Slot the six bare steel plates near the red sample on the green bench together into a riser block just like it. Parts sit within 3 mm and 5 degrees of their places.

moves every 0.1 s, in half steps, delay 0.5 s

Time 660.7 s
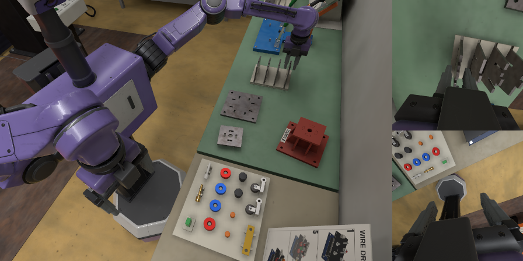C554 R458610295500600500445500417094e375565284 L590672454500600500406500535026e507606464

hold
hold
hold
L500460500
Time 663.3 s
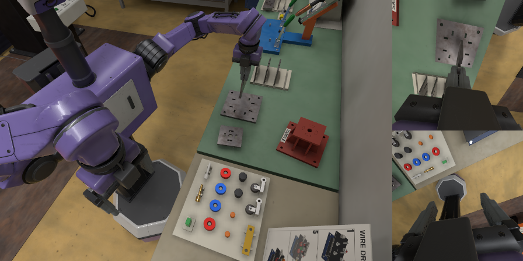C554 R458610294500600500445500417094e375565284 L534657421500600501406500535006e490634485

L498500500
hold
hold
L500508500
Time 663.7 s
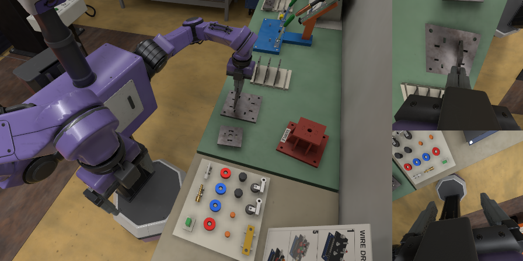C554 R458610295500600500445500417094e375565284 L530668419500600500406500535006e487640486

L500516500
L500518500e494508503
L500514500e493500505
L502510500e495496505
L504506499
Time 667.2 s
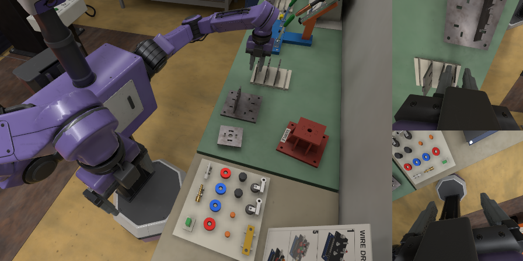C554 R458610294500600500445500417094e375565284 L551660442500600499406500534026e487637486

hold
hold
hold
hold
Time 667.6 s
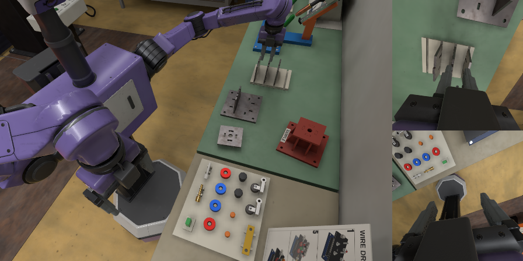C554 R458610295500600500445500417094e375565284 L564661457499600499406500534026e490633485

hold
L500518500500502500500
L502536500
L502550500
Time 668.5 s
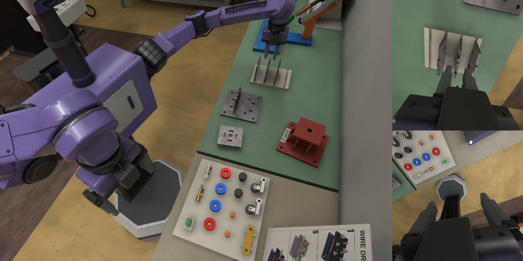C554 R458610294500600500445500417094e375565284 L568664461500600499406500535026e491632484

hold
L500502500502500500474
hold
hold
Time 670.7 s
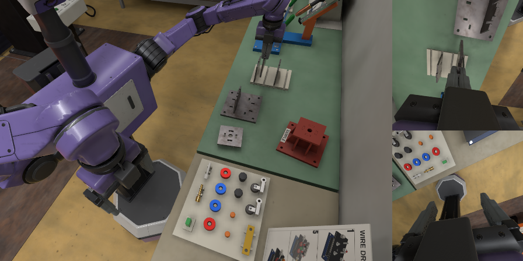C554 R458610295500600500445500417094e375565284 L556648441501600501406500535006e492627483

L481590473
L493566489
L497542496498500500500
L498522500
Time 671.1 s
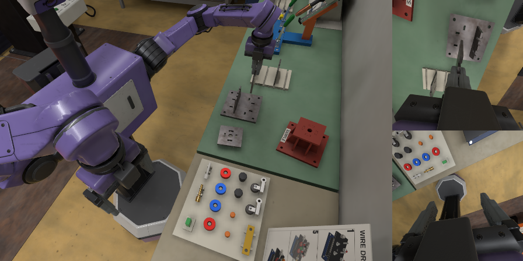C554 R458610294500600500445500417094e375565284 L544651421500600501406500535006e494625482

L498508500
hold
hold
L498510500
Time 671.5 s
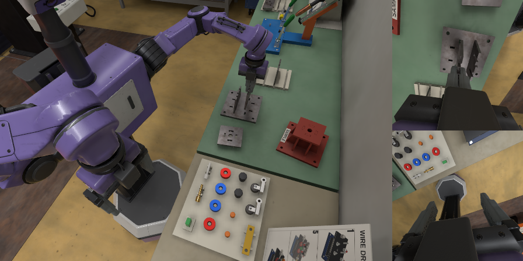C554 R458610295500600500445500417094e375565284 L540666415500600501406500535006e493627483

L498520502
L498524502
L500518502
L502510500
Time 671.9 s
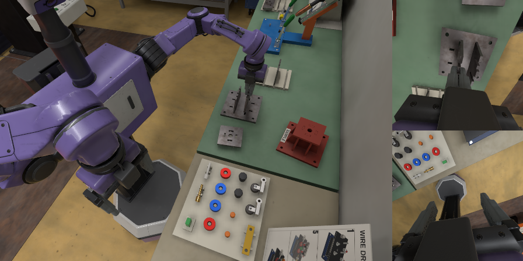C554 R458610295500600500445500417094e375565284 L540669415500600500406500535006e493628483

L504504499
L506504497
L506506497500498500500
L504508499
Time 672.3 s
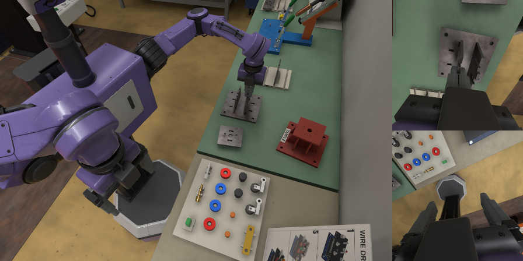C554 R458610294500600500445500417094e375565284 L540672415500600500406500535006e492629483

L498510502
L496508501
L498508502
hold
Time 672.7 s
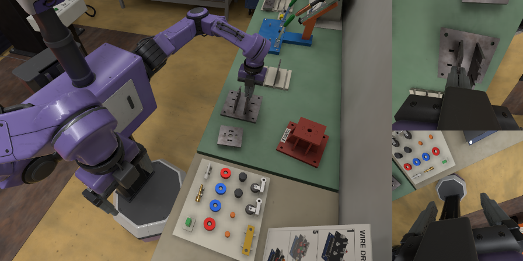C554 R457610295501600500445500417094e375565284 L540672415500600500406500535006e493629483

hold
hold
hold
L500506500500500500520
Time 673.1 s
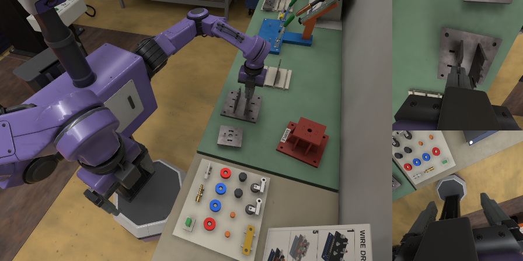C554 R458610295500600500445500417094e375565284 L540674415500600500406500534006e492629483

hold
hold
hold
hold
hold
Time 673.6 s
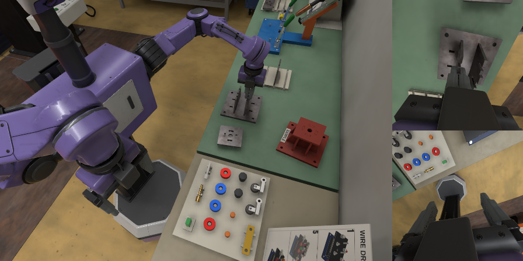C554 R457610294500600500445500417094e375565284 L540674415500600500406500535006e492629483

L499462504
L504426515
L516410545
L528420578
L538448610
L545472629
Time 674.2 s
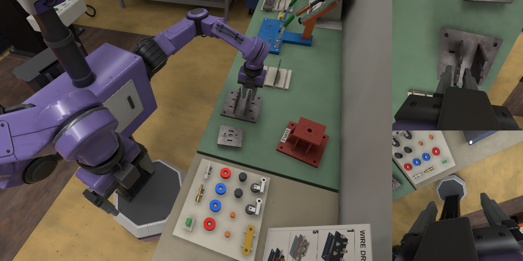C554 R458610294500600500445500417094e375565284 L540675415500600500406500535026e492630483

L548488638
L550496640
L550498640
L548502640
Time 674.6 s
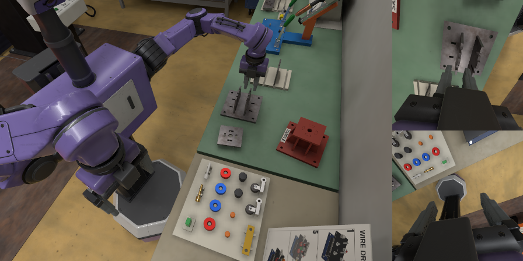C554 R457610294500600500445500417094e375565284 L542664420500600500406501535026e491630484

L542508625
L535514603
L523514570
hold
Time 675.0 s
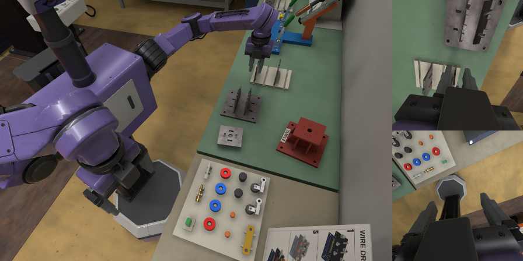C554 R458610295500600500445500417094e375565284 L549660441500600499406501535026e486636487

hold
hold
hold
hold
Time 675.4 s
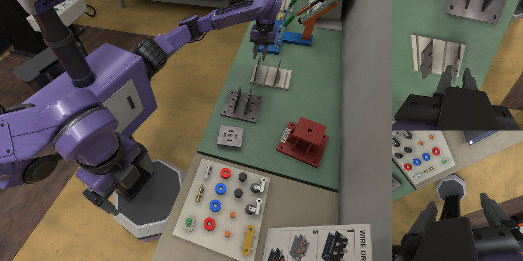C554 R458610295500600500445500417094e375565284 L556661460500600499406500535026e484639488

L500518500500502500500
L498534500
L498548500
L498552500
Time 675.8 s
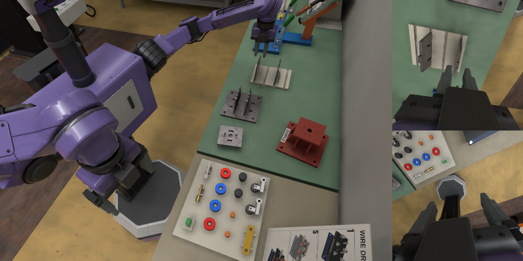C554 R458610294500600500445500417094e375565284 L558662465500600500406500535026e484640488

L500548500
L500540500
hold
L500512500
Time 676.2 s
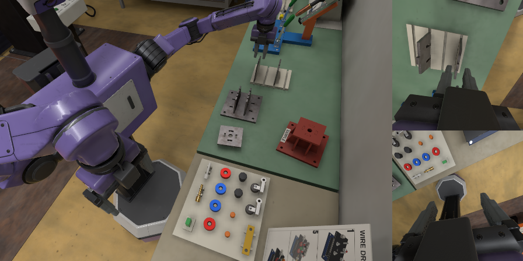C554 R458610294500600500445500417094e375565284 L558665465500600500406500535026e483641488

hold
L500502500500500500474
hold
hold
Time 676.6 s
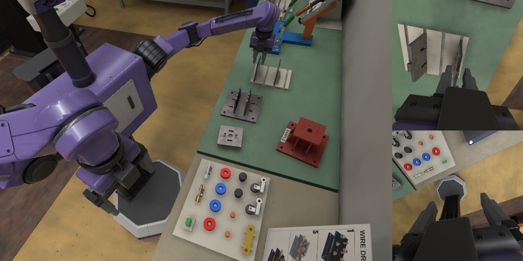C554 R458610295500600500445500417094e375565284 L558672465500600500406500535026e482645487

hold
hold
hold
L498462500
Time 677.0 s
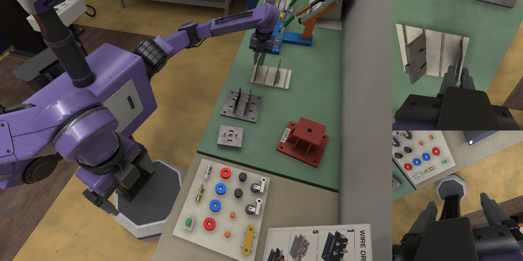C554 R458610294500600500445500417094e375565284 L558673465500600500406500535006e481646487

L498428500
L498404498502492500500
L497402494502482500500
L494410483502468500500
L489422474500460500500
L483436461500454500500
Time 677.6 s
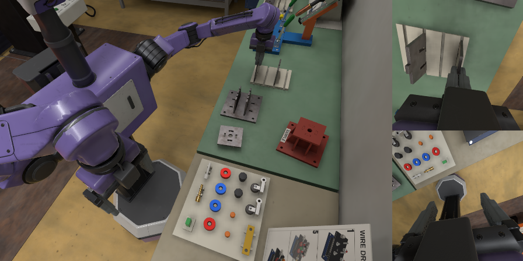C554 R458610295500600500445500417094e375565284 L558673465500600500406500535006e481645487

L478448451500452500500
L473460442500450500500
L470470438500450500500
L468478433500450500500
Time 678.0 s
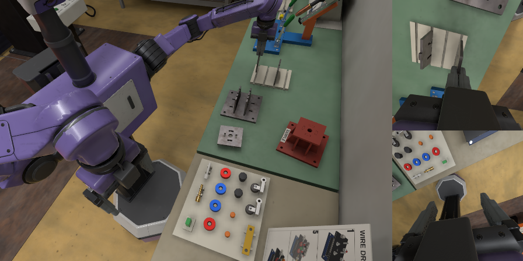C554 R458610295500600500445500417094e375565284 L557659465500600500404500528006e484637488

L469486431500450500500
L469490431500450500500
L467494431498450500500
L467496431498450500500
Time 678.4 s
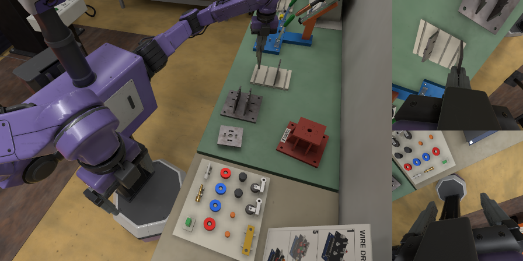C554 R458610295500600500445500417094e375565284 L555650458500600500400500502006e485632488

L467498431498450500500
L466498433500450502500
L468498433500450502500
L466498433500450500500
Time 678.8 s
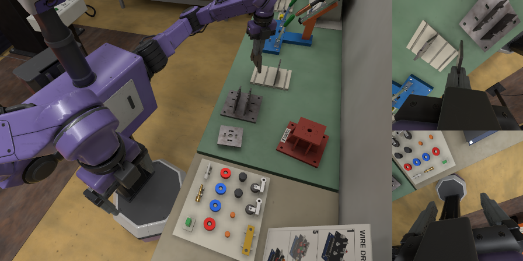C554 R458610295500600500445500417094e375565284 L550647448500600501403500475006e486629488

L467498431500452500500
L467498431500452500500
L467498431500450500500
L469498431498450500500
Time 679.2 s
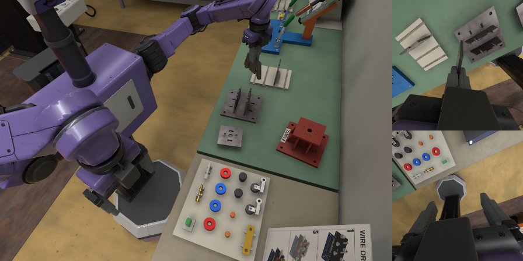C554 R458610295500600500445500417094e375565284 L545647437500600500414501450006e487628487

L468502433498450500500
L471512442498452500500
L476524452500456500500
L484522470500468500500
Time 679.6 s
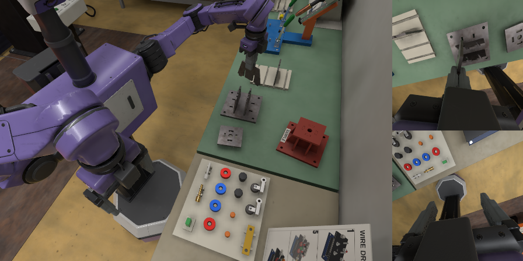C554 R458610295500600500445500417094e375565284 L540647426500600501430501428006e490626485

hold
L497504494
hold
hold
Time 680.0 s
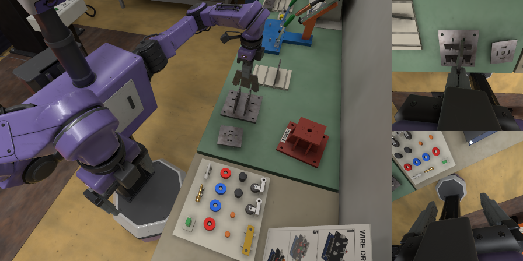C554 R458610294500600500445500417094e375565284 L535648416500600500452500412006e494624482

hold
L498512500
L498526498
L498534498
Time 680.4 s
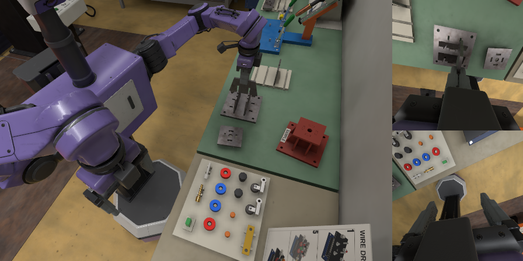C554 R458610294500600500445500417094e375565284 L533651412500600500465500406006e495624481

L498536500
L498538500
L498542500
L498544500
L500542500
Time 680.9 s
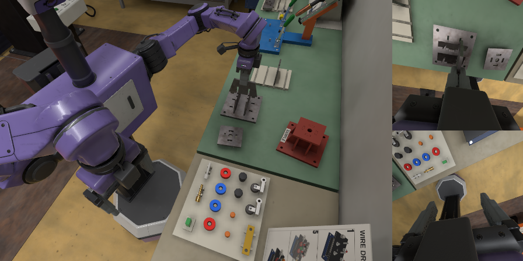C554 R458610294500600500445500417094e375565284 L533653412500600500465500406006e495624482

L500536500
L500530500
L498520500
hold
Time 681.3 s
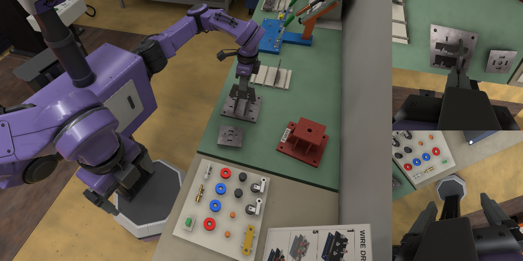C554 R458610294500600500445500417094e375565284 L533659411500600500465500406006e494625483

hold
hold
hold
L500510500
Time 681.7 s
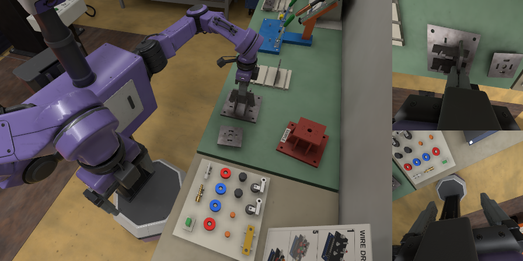C554 R458610295500600500445500417094e375565284 L533666411500600500465500406006e493626483

L500522500
L500528500
L498526498
L500518500
L500512502
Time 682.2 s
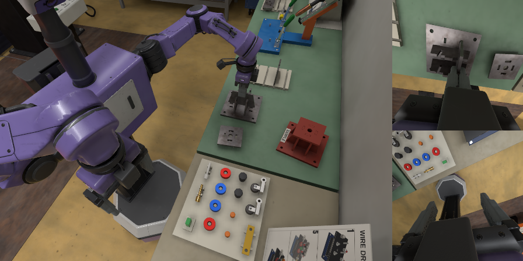C554 R458610295500600500445500417094e375565284 L533667411500600500465500406006e492626484

L500510502
L498508500
L498508500
L500508500
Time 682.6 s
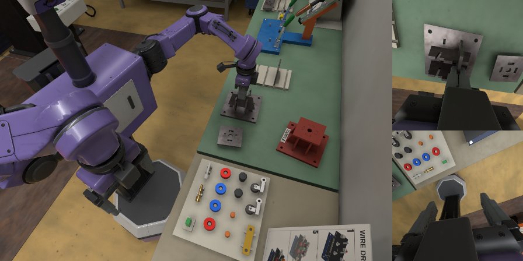C554 R458610295500600500445500417094e375565284 L533671411500600500465500406006e492627484

hold
hold
hold
hold
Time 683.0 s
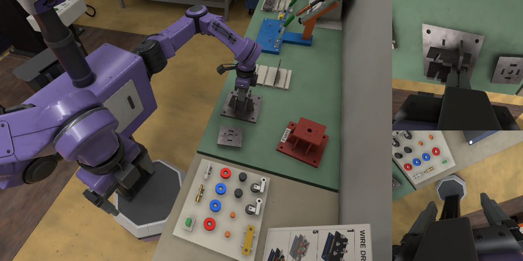C554 R458610294500600500445500417094e375565284 L533673412500600500465500406006e491627484

L500502500500500500520
hold
hold
hold
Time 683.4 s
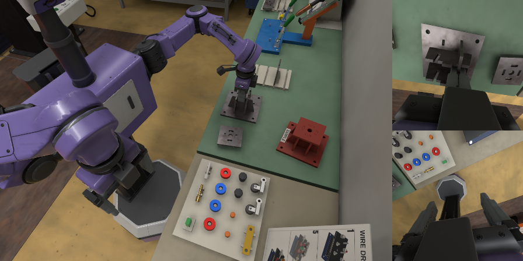C554 R457610294500600500445500417094e375565284 L533674412500600500465500406006e491627484

hold
hold
L500472500500506500500
L502446502500512500500
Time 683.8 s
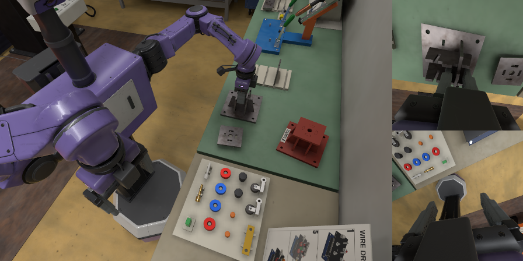C554 R458610294500600500445500417094e375565284 L533674412500600500465500406026e491627484

L511428511500526500500
L521432521500536500500
L534446535500546500500
L545462544500548502500
L552476551500550500500
L555486554500550500500
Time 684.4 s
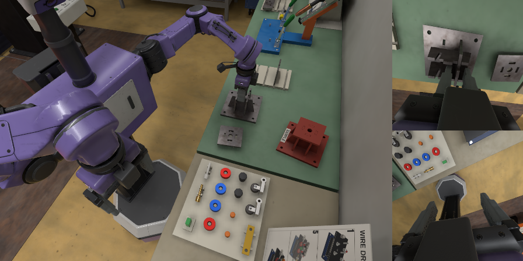C554 R458610295500600500445500417094e375565284 L533670412500600500462500408026e492627484

L555494556500552500500
L555496556502552500500
L555498556502550500500
L557500556500550498500
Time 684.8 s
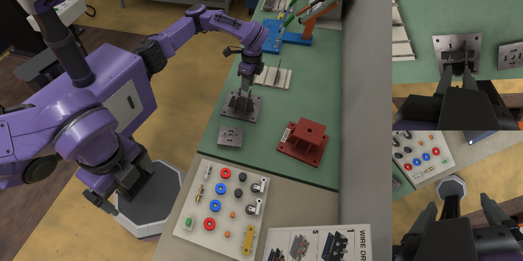C554 R458610294500600500445500417094e375565284 L538661417500600500441500419026e492626484

L557500556500550498500
L557500556500550498500
L557500556500550498500
L555500556500550498500
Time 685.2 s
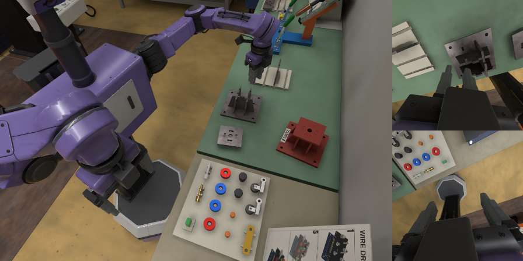C554 R458610294500600500445500417094e375565284 L547660426499600500421499439026e491627484

L555500556500552498500
L555500556502552500500
L557500556502552500500
L557500556500550500500
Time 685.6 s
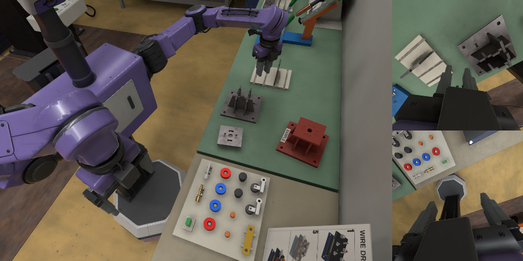C554 R458610295500600500445500417094e375565284 L556660435500600500407500463026e492626484

L557500556500550498500
L555500556500550498500
L552506551500550498500
L546512546500546498500
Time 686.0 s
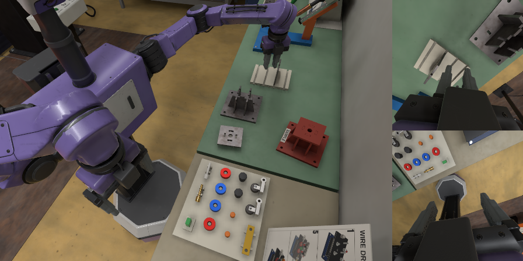C554 R458610295500600500445500417094e375565284 L565660443499600500400499490026e493626483

L532514530500532498500
hold
hold
hold
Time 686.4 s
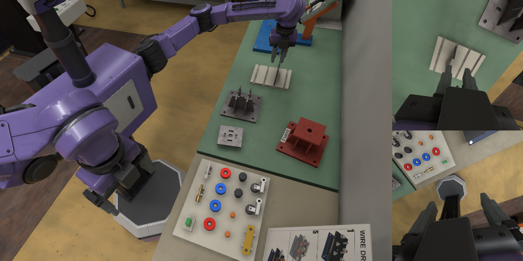C554 R458610295500600500445500417094e375565284 L574660452499600500402499518026e497624480

hold
hold
L500516500
L500534502
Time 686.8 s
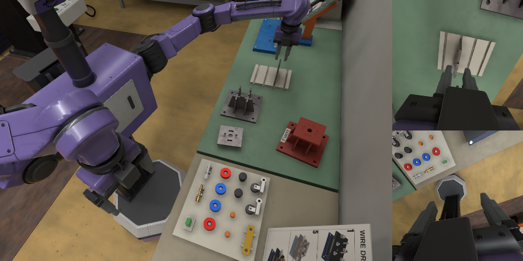C554 R458610295500600500445500417094e375565284 L579662457499600500406500534026e499623478

L500550502502502500500
L500554502
L500548500
L500538500
hold
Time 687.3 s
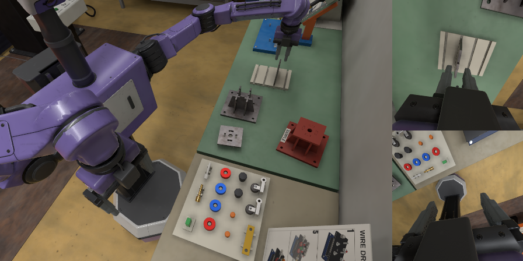C554 R458610294500600500445500417094e375565284 L579663457500600500406500535026e499623478

L498512500
hold
L500500500498500500474
L500500500
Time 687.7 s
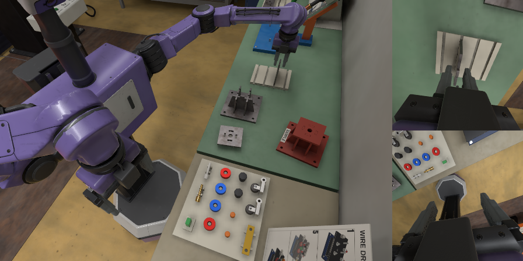C554 R458610295500600500445500417094e375565284 L579671457500600500406500535026e498624478

hold
hold
L500500500500500500500
hold
